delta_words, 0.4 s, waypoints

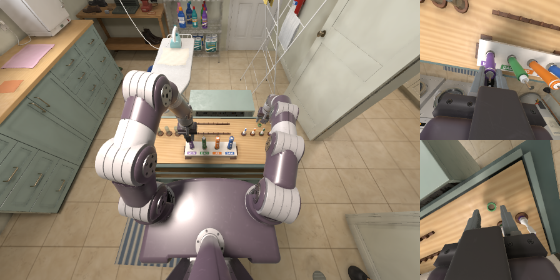R 361 789 605, 4 99 13, 95 0 -31, 46. L -115 686 405, 0 100 0, 100 0 1, 25. Base. Head 0 60. Camera 858, 0 87 50, 100 0 0

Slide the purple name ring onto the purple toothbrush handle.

R right 2 down 21 near 2 L down 2 tipaway 0 close 5 B500500500
